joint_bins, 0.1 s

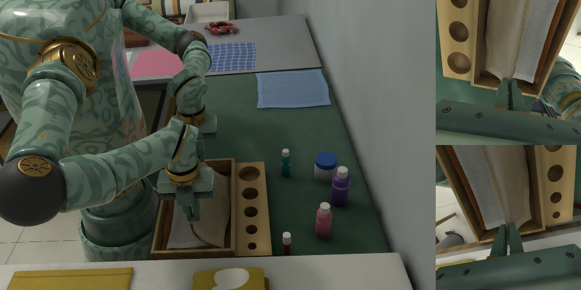R joints 30 93 -50 141 93 -83 -4, 275 -358 875, 0 0 -100, 99 -15 0, 6. L joints 68 -17 -86 86 104 -125 44, 302 -161 873, 0 1 -100, -99 16 1, 4. Torso joints 310. Base. Camera 335 -948 1537, 2 78 -63, 99 -11 -10

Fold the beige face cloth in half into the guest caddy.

125 129 125 130 121 132 130 17 126 128 126 130 126 129 129 3 128 128 128 128
